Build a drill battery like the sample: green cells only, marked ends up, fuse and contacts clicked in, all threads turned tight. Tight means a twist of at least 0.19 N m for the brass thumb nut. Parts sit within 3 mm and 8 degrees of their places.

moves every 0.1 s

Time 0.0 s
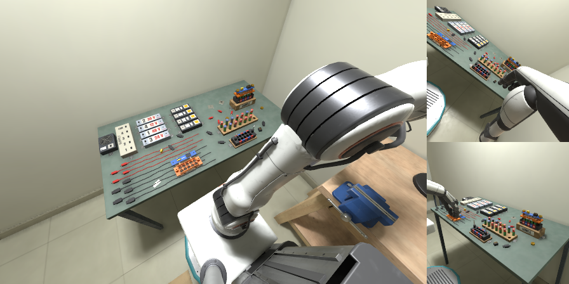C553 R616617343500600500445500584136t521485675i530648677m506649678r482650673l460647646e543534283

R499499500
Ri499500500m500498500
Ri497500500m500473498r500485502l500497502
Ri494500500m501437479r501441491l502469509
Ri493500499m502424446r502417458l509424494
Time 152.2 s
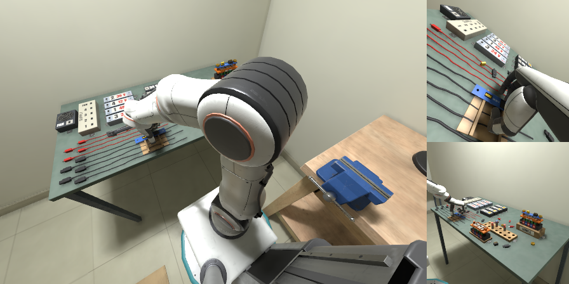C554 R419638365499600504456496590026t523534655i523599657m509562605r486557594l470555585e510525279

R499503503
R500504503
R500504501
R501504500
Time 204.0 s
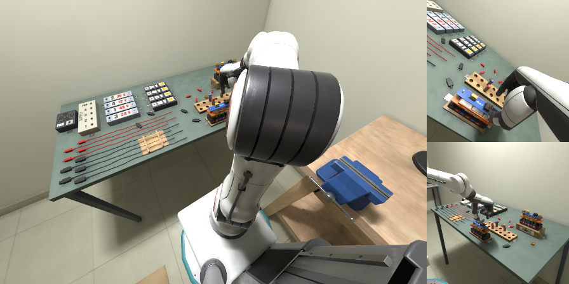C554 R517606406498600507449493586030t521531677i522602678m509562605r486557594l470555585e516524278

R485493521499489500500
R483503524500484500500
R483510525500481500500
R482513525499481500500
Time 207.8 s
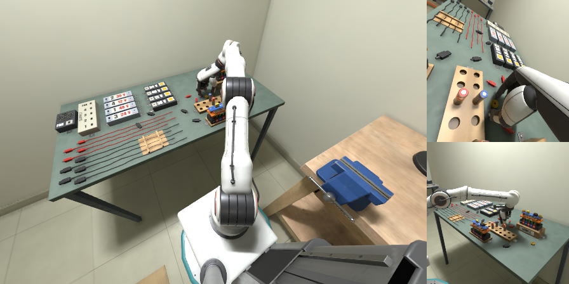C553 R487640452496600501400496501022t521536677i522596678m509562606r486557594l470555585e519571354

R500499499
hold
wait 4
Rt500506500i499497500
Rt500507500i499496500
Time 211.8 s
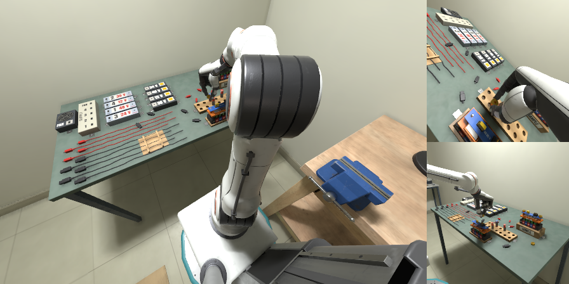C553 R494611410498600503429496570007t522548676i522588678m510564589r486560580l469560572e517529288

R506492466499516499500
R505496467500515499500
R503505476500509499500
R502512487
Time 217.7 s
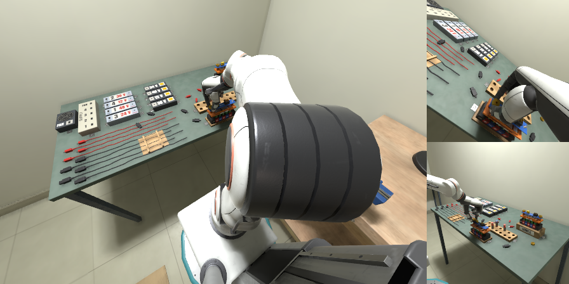C554 R497614392496600507446492584007t522546677i522586678m509562597r486558585l470558577e515525264

hold
Rm500500496r499501496l500501497
Rm500500496l500501497
hold
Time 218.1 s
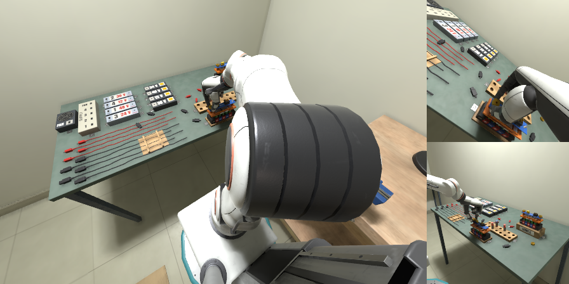C554 R497614392496600507446492584007t522546677i522586678m509563592r486559581l469559574e515525264

Rm500501497r500502498l500501498
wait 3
Rt501513496i502487496m500500501r500500501l500500501
Rt500500499i500500499m500500503r500499502l500499502
Rt499495500i500505500m500499504r500499503l501499503
Rt495496500i505504500m500500504r500499503l501499503
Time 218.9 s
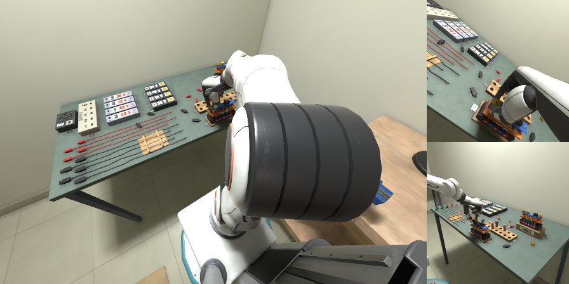C554 R497614392496600507446492584010t522544676i522588677m509563592r486559582l468559574e515525264

Rt488500500i511500500m500500503r500500503
Rt484506500i515494500m500500503r500500503l500500502
Rt486509500i512492500
Rt496510500i505491499m500500502r500499502l501500501
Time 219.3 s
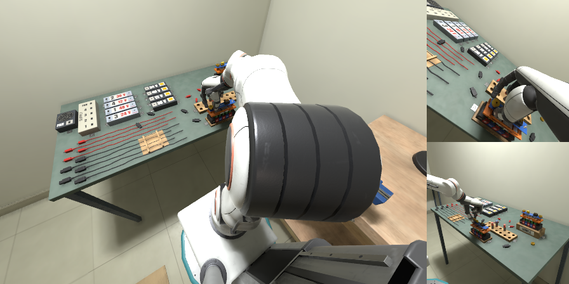C554 R497613393496600507446492584005t505547677i538585678m509563596r486559586l469559577e515525264

Rt505512499i497489498l501500501
Rt512515498i493486496m500500502r500500501
Rt514510499i494489497r500500501l500500501
Ri495490497
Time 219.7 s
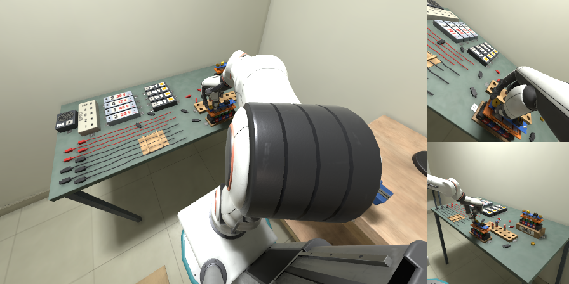C554 R497613393496600507446492584000t507553677i536579678m509563598r486559587l469559578e515525264

Rt514509498i495490496r500500501
Ri494490495
Rt514511496i493489494
R501500501t516512496i493489495m500500501l501499501
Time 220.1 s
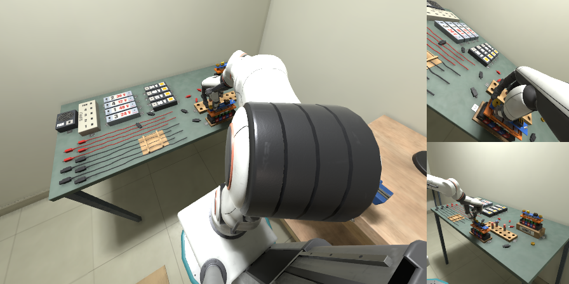C554 R496613392496600507446492583002t509549677i533582678m509563598r486559588l469559578e515525264

Rt516514496i493488495
Rt512515495
Rt508513495i496487495
Rt501496500i495504500
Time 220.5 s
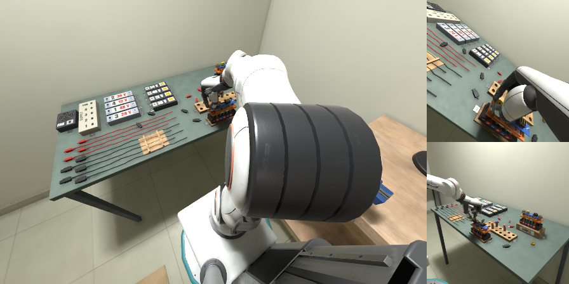C554 R495613392495600506445492583000t524553675i526580677m509563599r486558588l469558579e515525264

Rt497491501i496508501
Rt497489502i498512502
Rt494490502i500512502
Rt488494501i506506501r500500501
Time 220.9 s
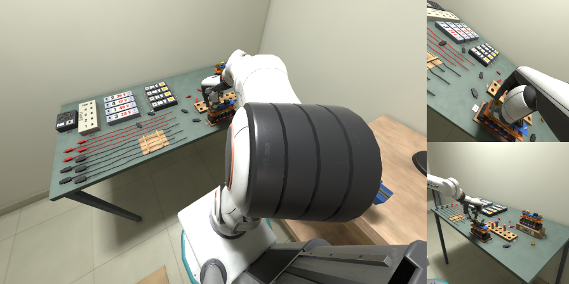C554 R497613393496600507446492584011t522543677i524589678m509563599r486558588l469558579e515525264

Rt484503500i513497500
Rt485508500i515493500
Rt492509500i509492500
Rt501511499i500490498
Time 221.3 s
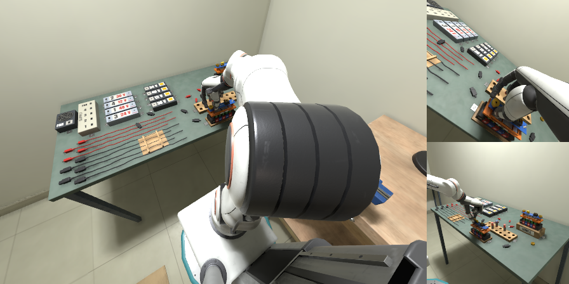C554 R497613393496600507446492584003t504549677i540583678m509563599r486558589l469558579e515525264

Rt509514498i493486496
Rt512515498i493485496
Rt514510499i495490497
Ri495491496
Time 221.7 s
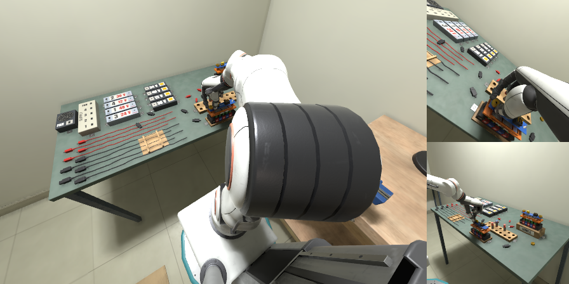C554 R497613393496600507446492584000t507553677i537579678m509563599r486558589l469558579e515525264

Rt514510498i494490496
Rt514511497i493490495
Rt515512496i493489495
Rt515513495i494488494
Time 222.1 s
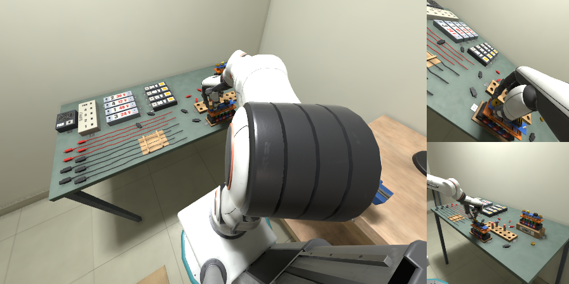C554 R497613393496600507446492584004t511548677i530583678m509563599r486558589l469558580e515525264

Rt514515495i495487495
Rt513517495
Ri499485495
Rt502499499i498502499
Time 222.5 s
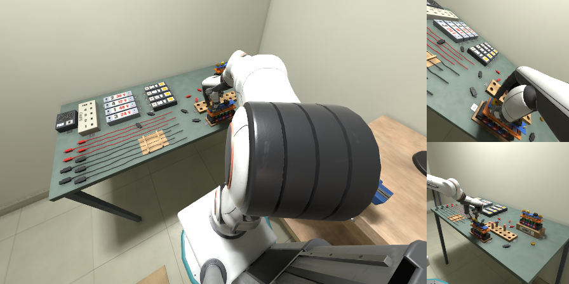C554 R497613393496600507446492584007t522546677i523586678m509563599r486558589l469558580e515525264

Rt500496499i499505499
Rt498496500i500504500
Rt494498500i506502501
Rt487502500i512498500
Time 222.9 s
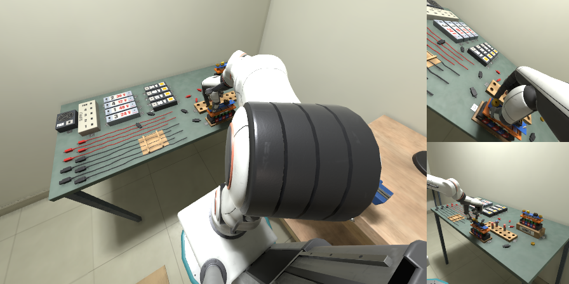C554 R497613393496600507446492584014t520542677i524590678m509563599r486558589l469558580e515525264

Rt484507500i515493500
Rt488509500i511492500
Rt497510499i503491499
Rt507513498i496488497
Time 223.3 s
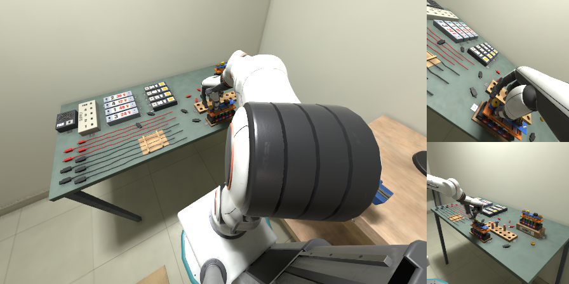C554 R497613393496600507446492584003t504549677i540583678m509563599r486558589l469558580e515525264

Rt512515498i493485496
Rt514510499i494489496
hold
Rt513510498i494489495
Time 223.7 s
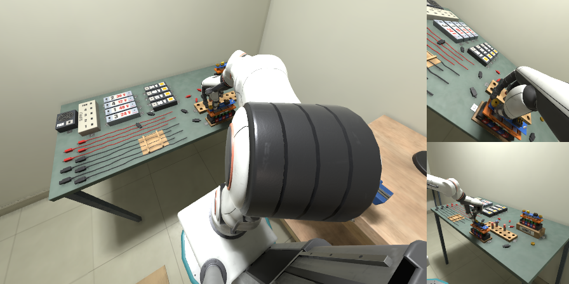C554 R497613393496600507446492584000t507552677i537580678m509563599r486558589l469558580e515525264

Rt514510497i493489495
R501500500500500500500t516511497i493489495
Rt517512496i493488495
Rt514514495i494487494
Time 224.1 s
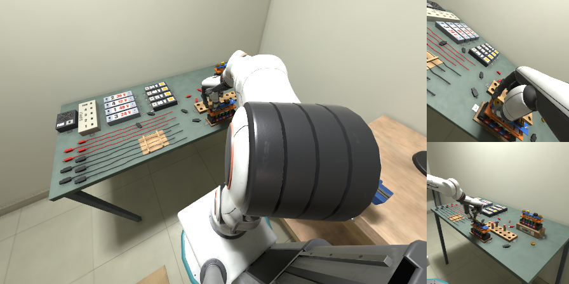C554 R496613392495600506445492583003t516549677i531583678m509563599r486558589l469558579e515525264

Rt510515495i494486495
Rt507513495
Rt500495501i495505501
Rt497490501i497510501
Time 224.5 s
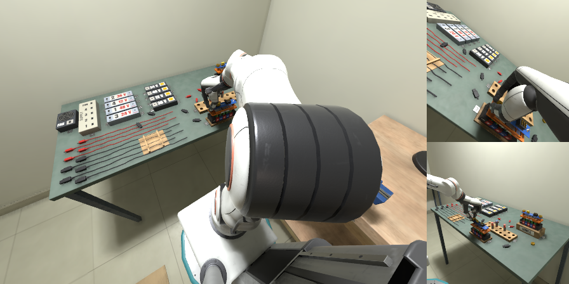C554 R495613392495600506445492583000t525553675i525579676m509563599r486558589l469558580e515525264

Rt497489501i498512501
Rt493490501i502510501
Rt488497501i508506502
Rt484505500i514496500
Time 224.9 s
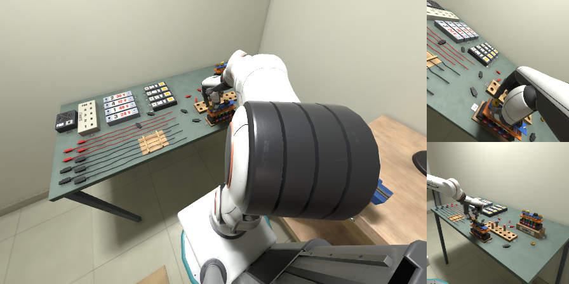C554 R497614393496600507446492584013t517542676i528590678m509563599r486558589l469558580e515525264

Rt485508500i513492500
Rt493509500i506492499
Rt503512499i498489498
Rt510515498i493486496
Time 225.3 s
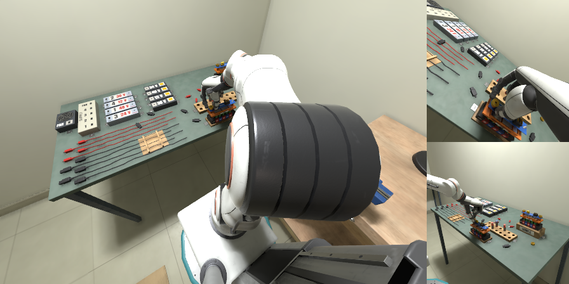C554 R497613393496600507446492584000t505551677i539580677m509563599r486558589l469558580e515525264

Rt512515498i493486496
Rt513510499i494490497
Rt514510498
Rt515510497i495490495
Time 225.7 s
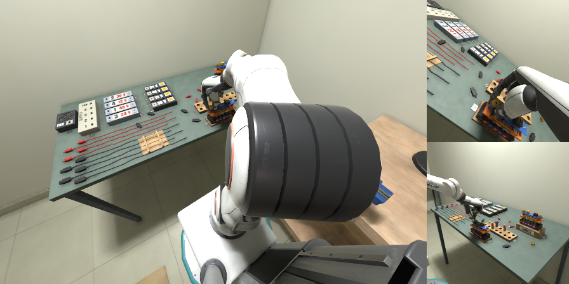C554 R497613392496600507446492584000t506552677i535580678m509563599r486558589l469558580e515525264

Rt516511497i494490495
Rt516512497i493489495
Rt517513496i493489495
Rt516514495i494487494
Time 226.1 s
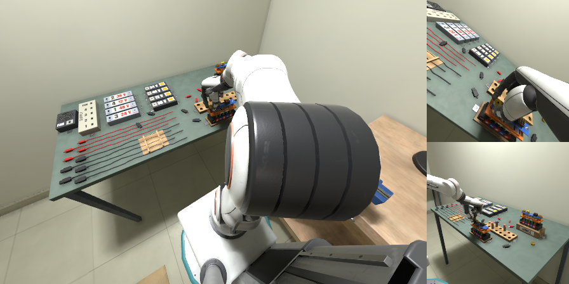C554 R496613392495600506445492583003t513549677i531583678m509563599r486558589l469558580e515525264

Ri495486495
Ri497487495
Rt499505498i498495498
Rt497495500i498506500
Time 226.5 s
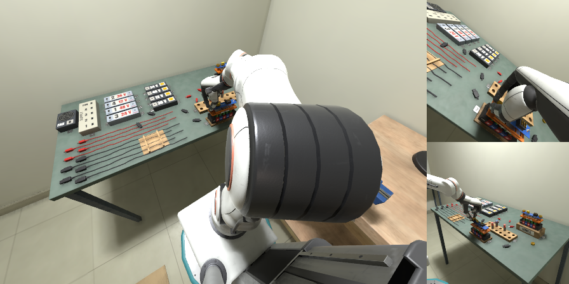C554 R495613392495600506445492583000t525553675i525579676m509563599r486558589l469558580e515525264

Rt497489501i498512501
Rt497489502
hold
hold
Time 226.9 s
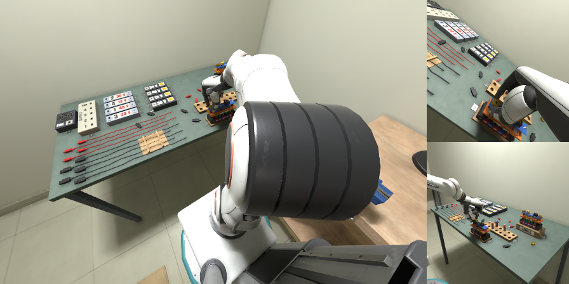C554 R497614393496600507446492584013t522542677i523590677m509563599r486558589l469558580e515525265

hold
hold
Ri499501501m500500503r500499502l500499501
Rt499500500i498501501m500498506r500498504l500500502
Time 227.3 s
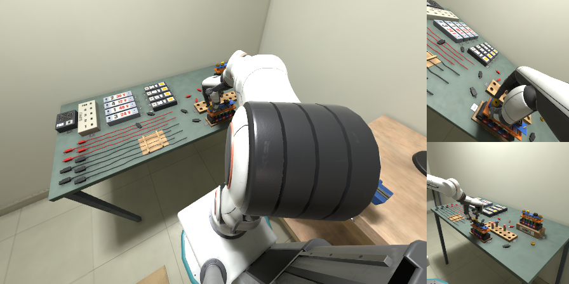C554 R497613393496600507446492584014t522541677i523591677m509563600r486558589l469558580e515525264

Rm500499505r500499504l500500502
Rt500506500i500497500l501498504
Rt500506500i500495500
Rt500506500i501495500
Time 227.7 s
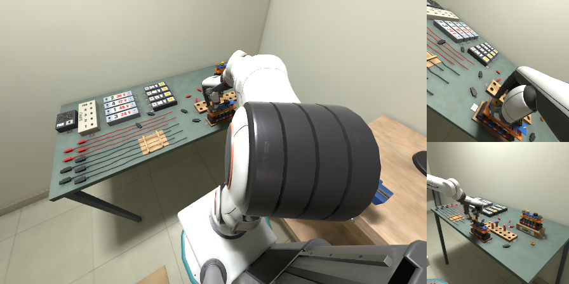C554 R497613392496600507446492584010t522544677i522589678m509562605r486557593l470555584e515525264

Rt500500499i501495500
Rt500504499i500497499
Rt501510497i501492497m500500497r500501497l500501498
Rt501516496i501487496m500499495r500500496l501500496
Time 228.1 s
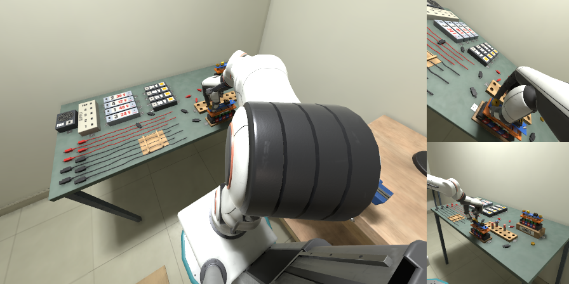C554 R497614392496600507446492584008t521545677i522587678m509562603r486558592l470556583e515525264

Rt501517495i502486496m500500495r500500496l501501496
Rm500500495r500500496l501501496
Rm500500495r499500496l501501496
Rm500500496r499501496
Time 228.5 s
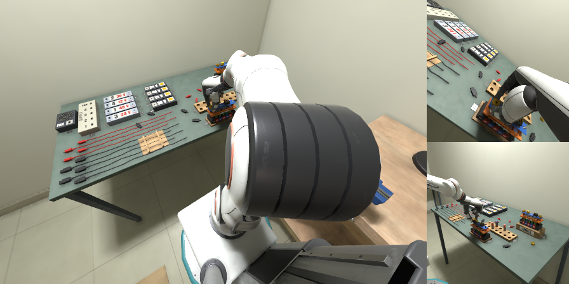C554 R497614392496600507446492584007t521546676i522587678m510562597r486557586l470557578e515525264

Rm500500496r500501496l500501497
Rm500500496r500501496l500501497
Rm500500496r500501496l500501497
Rt502515496m500501496l500501497
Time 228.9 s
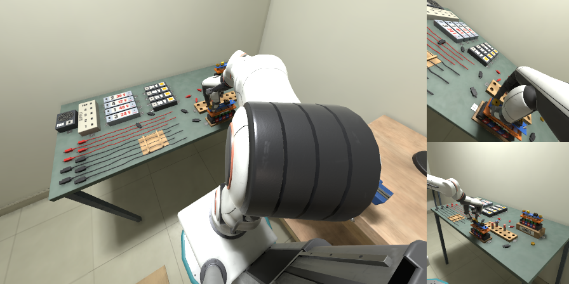C554 R497614392496600507446492584007t521546676i522587678m510562592r486558582l470558574e515525264

Rr499502498
Rm499502498l500501499
hold
Rr500502499
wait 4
Rt501508498i501492498m500500502r500499501l500500501
Rt500496500i500504500m500500503r500499503l500499502
